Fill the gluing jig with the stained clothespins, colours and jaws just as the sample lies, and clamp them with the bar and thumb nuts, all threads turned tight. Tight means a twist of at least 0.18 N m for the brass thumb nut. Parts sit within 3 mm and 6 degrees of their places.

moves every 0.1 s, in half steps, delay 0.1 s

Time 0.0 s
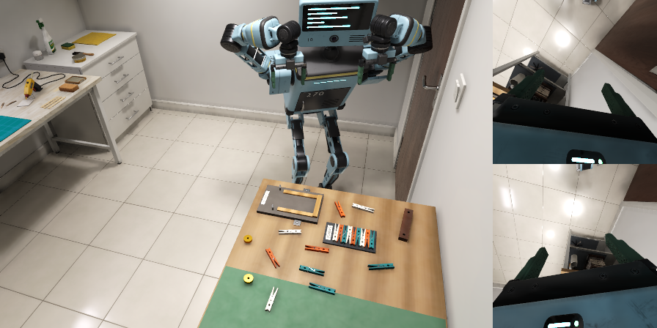C538 R532672595500600500599500512110e477637645 L617670587500600500599500511110e673647631

hold
B502499499
B507496496
B513493493
B520489489
B527485485
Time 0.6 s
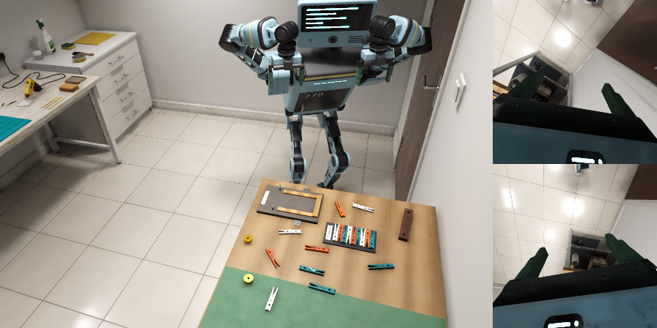C538 R529672592500600499599500510110e475637643 L614669583500600500600500510110e671646627

B533482482
B538479479
B543476476
B548473473
B552471471
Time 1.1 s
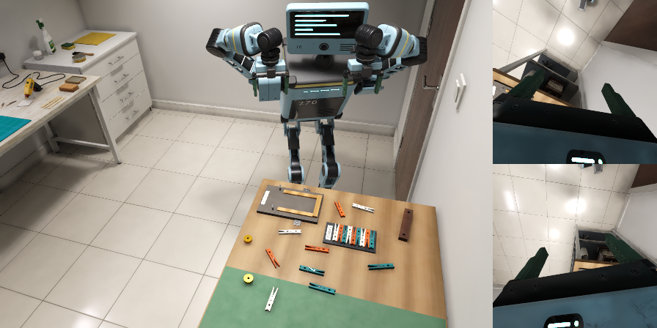C538 R508672574500600499600500501110e458637629 L592670557500600500600500501110e651646594

B555469469
B557467468
B559466466
B561465466
B562464465
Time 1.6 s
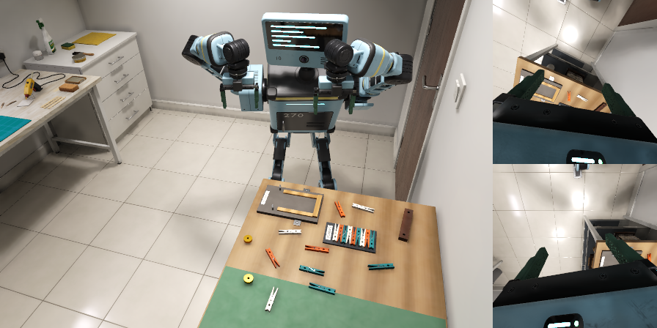C538 R476672551500600499599500489110e434637612 L558670524500600500599500489110e621646554

B562464465
B561465466
B559466467
B557468468
B554469469
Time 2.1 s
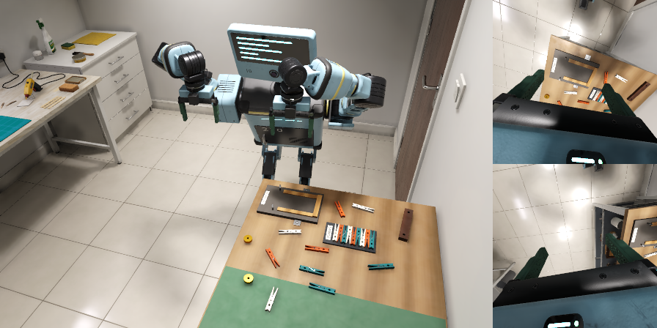C538 R440672532500600500597500476110e407637598 L518670494500600500597500476110e585646516

B551471471
B547473474
B542476476
B537480479
B532483482
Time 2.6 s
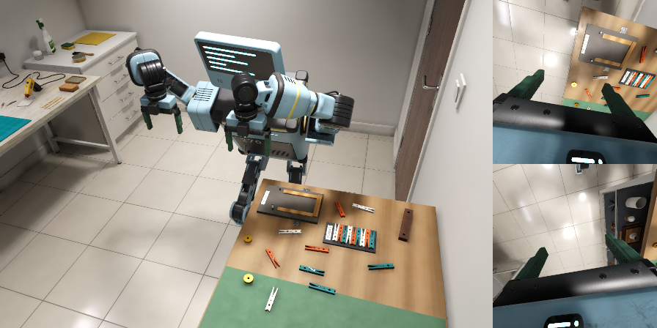C538 R412672521500600500594500467110e385637590 L485670476500600500594500467110e555646491

B526486486
B519489489
B512493493
B506497497
hold
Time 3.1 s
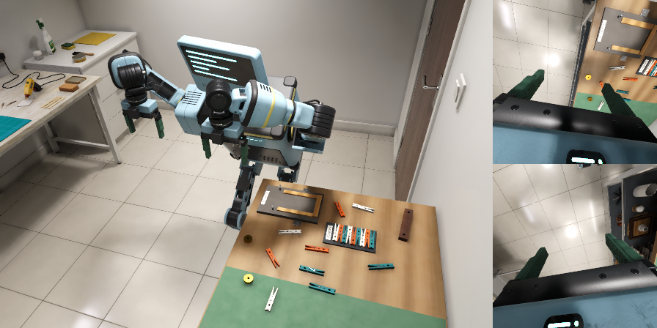C538 R401672517500600500593500464110e377637587 L473670470500600500593500463110e542646482

hold
hold
hold
hold
hold
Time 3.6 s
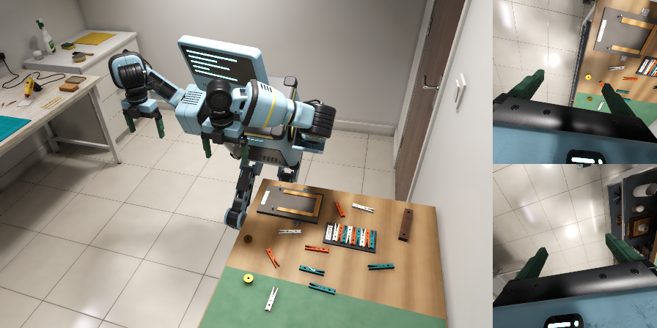C538 R402672517500600500593500464110e377637587 L473670470500600500593500463110e543647482

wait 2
R500502500 L500502500
Re498492501 Le503494498
Re497484502 Le507488496
Re495480503 Le507484496
R500504500e494480502 Le508484494
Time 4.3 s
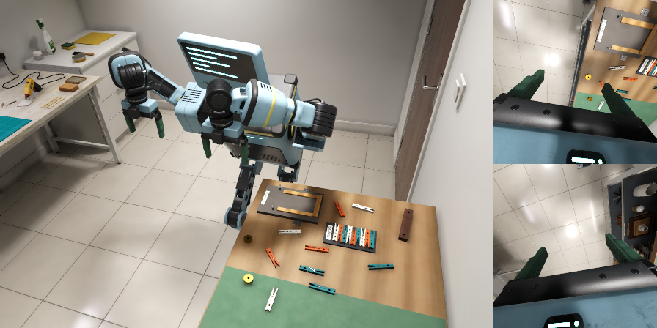C538 R402672517500600500593500464110e376634588 L473670470500600500593500463110e544644482

Re494476502 Le509480496
Re494472502 L499502498e509478496
Re494472502 Le508478494
Re494472502 L500502500e508478494
Re494472502 Le509478496
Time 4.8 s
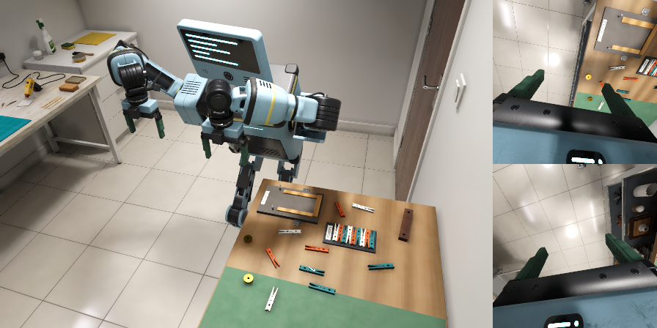C538 R402672517500600500593500464110e375629588 L473670470500600500593500463110e546640481

R500500500e494472502 Le509476496
Re496474501 Le507478496
Re497476499 L500498500e505482497
R500498500e498482501 Le503486498
Re498486501 Le502488499
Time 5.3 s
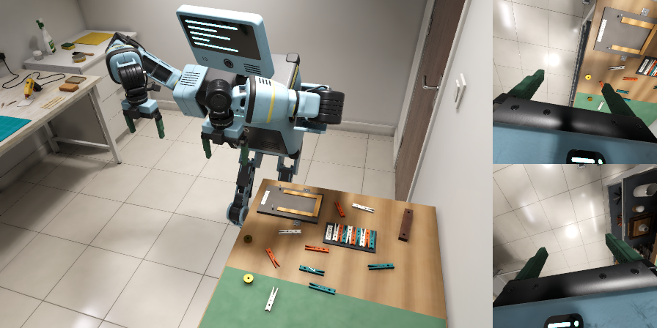C538 R402672517500600500593500464110e374620589 L473670470500600500593500463110e548633480

hold
hold
hold
hold
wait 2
E504504
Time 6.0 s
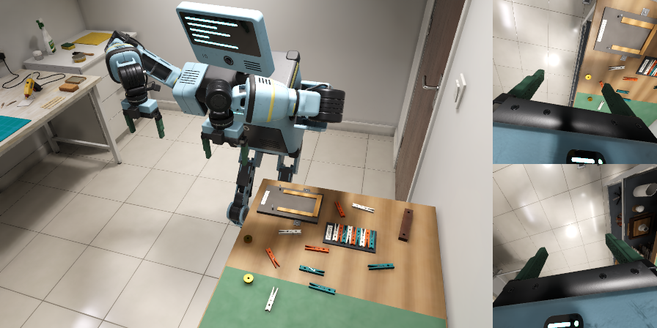C538 R402672517500600500593500464110e373620589 L473670470500600500593500463110e548632480

E524523
E555553
E584581
E598595
E590587
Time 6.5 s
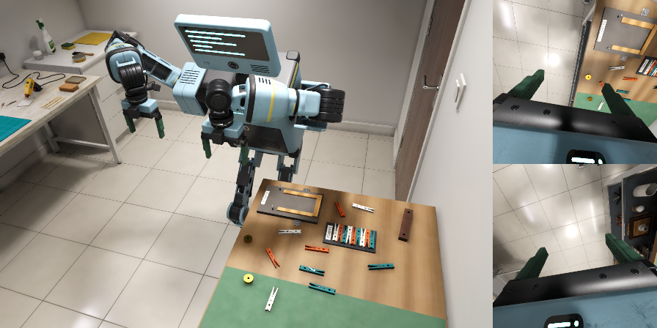C538 R402672517500600500593500464110e373620589 L473670470500600500593500463110e548632480

E562560
hold
hold
hold
hold
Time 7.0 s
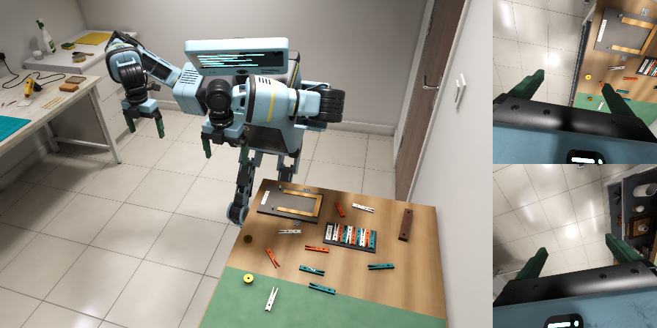C538 R402672517500600500593500464110e373619589 L473670470500600500593500463110e548632480

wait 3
R498500502
R494500502500502500500
R486498505498506500500
R479496510498510500500
R471496514498512500500e494502527
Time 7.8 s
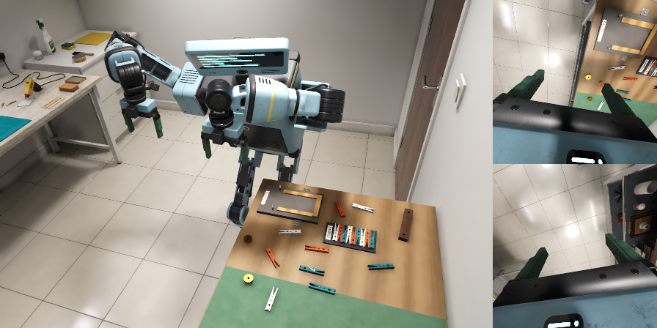C538 R399671518500600499592500460110e372620591 L473670470500600500593500463110e548632480

R465496517496514500500e495502533
R460496521496518498500e489508539
R454498526496522498500e487514543
R450500530496524498500e488518547
R449502534496524496500e486524551
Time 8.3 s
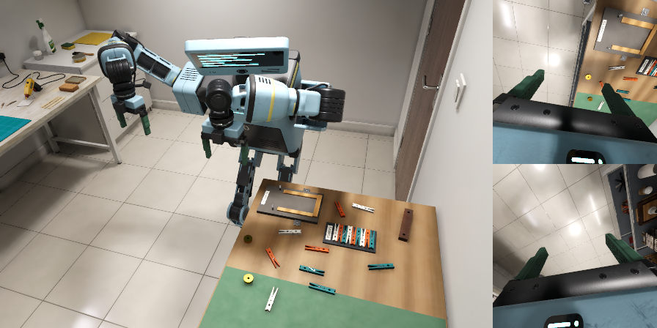C538 R388671525501600495583497444110e370623602 L473670470500600500593500463110e548632480

R449504536494526495500e484530553
R449510538493526493500e482536556
R451518540495528490500e482542554
R453524542497528490500e482548552
R459530539497526488500e482556548
